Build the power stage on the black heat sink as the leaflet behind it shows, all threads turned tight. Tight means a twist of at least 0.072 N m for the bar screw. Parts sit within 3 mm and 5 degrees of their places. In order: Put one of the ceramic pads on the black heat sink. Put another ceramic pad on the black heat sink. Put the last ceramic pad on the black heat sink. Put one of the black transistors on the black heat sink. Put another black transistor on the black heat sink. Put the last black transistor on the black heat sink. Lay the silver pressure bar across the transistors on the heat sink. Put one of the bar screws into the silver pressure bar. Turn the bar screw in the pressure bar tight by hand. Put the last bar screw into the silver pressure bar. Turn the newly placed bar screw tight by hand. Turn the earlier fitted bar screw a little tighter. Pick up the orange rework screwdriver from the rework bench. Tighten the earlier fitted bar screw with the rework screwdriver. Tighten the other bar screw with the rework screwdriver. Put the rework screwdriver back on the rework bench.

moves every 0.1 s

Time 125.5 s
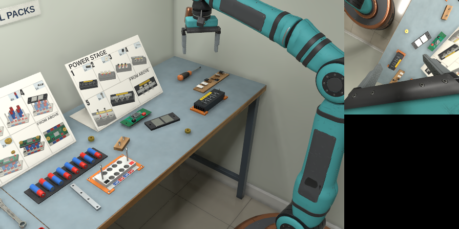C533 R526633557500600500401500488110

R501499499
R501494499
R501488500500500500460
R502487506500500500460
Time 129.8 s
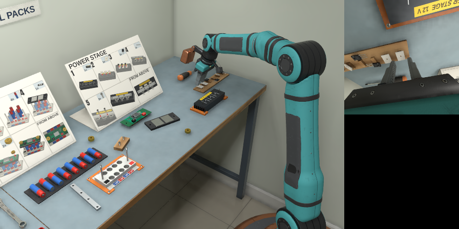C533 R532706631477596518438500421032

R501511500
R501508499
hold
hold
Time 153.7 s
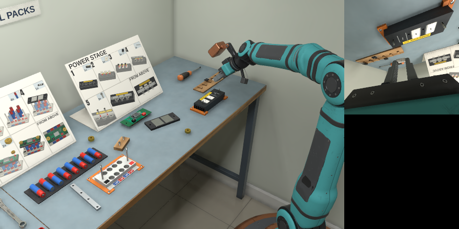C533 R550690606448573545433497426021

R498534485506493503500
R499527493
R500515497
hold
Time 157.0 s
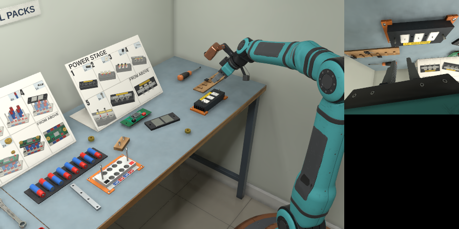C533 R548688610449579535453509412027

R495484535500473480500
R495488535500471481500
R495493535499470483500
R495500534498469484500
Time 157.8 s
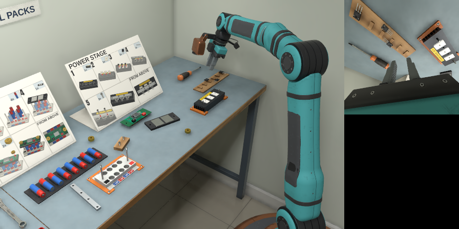C533 R544688636472596501533511406027

R495527530494468493500
R496534524494471495500
R497536515495478497500
R499530507497488498500
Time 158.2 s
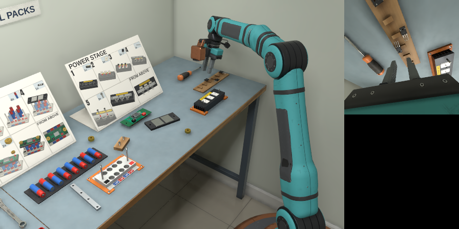C533 R542699645481597485565501424027

R501520502
R501509499500499500500
hold
hold
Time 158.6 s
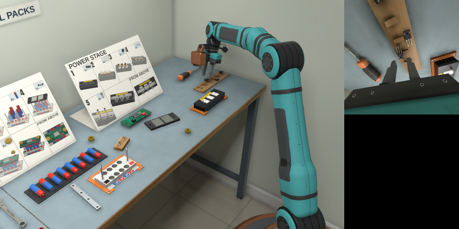C533 R542705646482597483569500427027

hold
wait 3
R501505500
R501511500500501500500
R501513500
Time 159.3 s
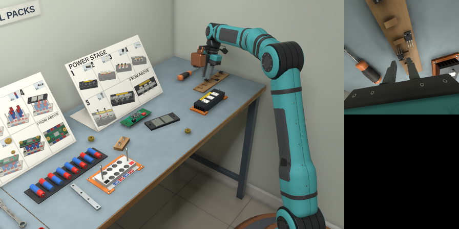C533 R542708646482597483568500427027

R500509499
R500504499
hold
hold
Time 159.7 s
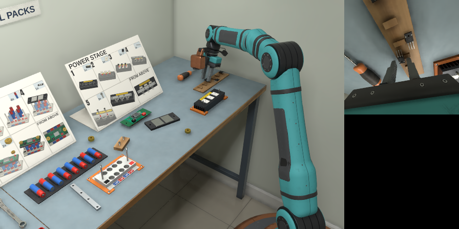C533 R542710646482597484568500427027

R501499499500500500483
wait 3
R501499499500500500494
hold
hold
R501492499
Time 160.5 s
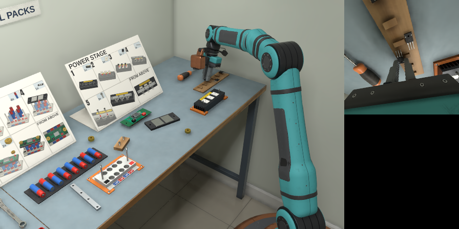C533 R542710646482597483568500427015

R501483498
R500468494501504500500
R500457488502508499500
R498452477504517498500
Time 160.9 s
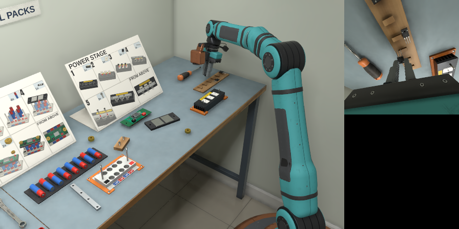C533 R542701644482597485565500424015

R497455466505524497500
R496463457506530497500
R496471453506532498500
R496479452505534500500
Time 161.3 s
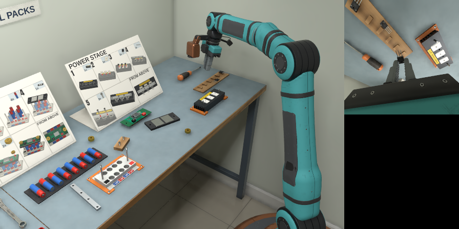C533 R540687631483599498535504407015

R497485451504534501500
R496491450502535502500
R496496450499534503500
R496502449497534504500
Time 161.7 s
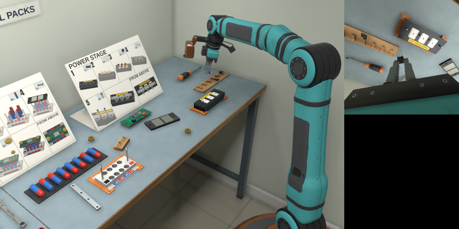C533 R539683613483598508492507401015

R496507448497534505500
R495513448497532505500
R496518451498529505500
R497527462498525504500
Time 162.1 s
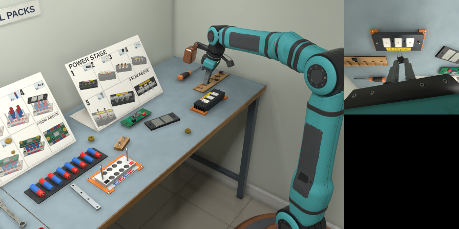C533 R537688595481597512453502412015

R498534473499520503500
R499533485499512502500
R500526493
R501514497
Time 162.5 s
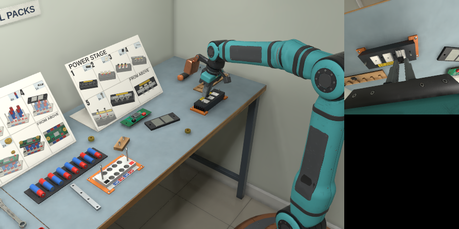C533 R536699588481597515438499422015

hold
hold
hold
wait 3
R501500500
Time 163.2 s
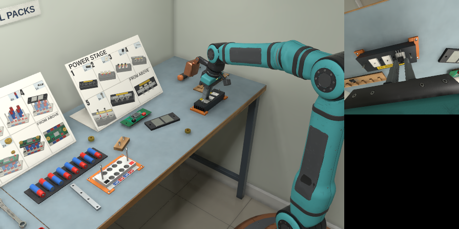C533 R536701588481597514438499422015

R501502500
R501503499501500499500
R501504499
R500504499
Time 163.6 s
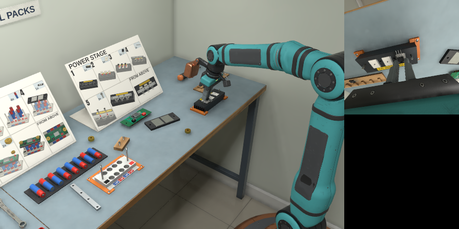C533 R536703588482597515438501422015

R500504499
R500503499
R501502499
R501502500
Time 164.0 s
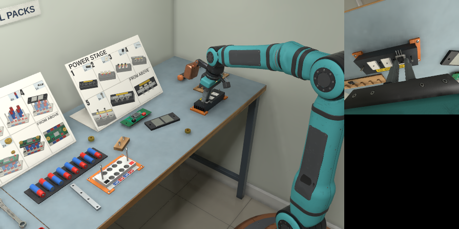C533 R536704588482597515438501422015

hold
hold
hold
R500499499500500500510
R500499499500500500506
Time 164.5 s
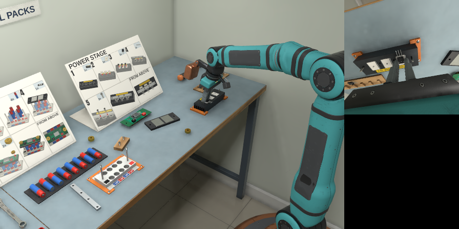C533 R536705588482597515438501422023

hold
R501498499
R501497499
R501491499
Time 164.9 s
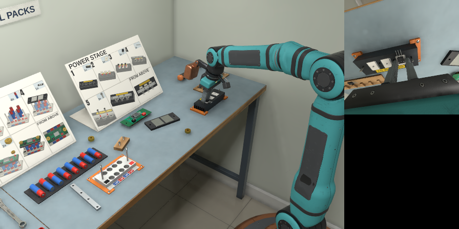C533 R536704588482597515438501422021

R501481501500501500500
R503466506500505500500
R506455514500510499507
R512456528499519499500
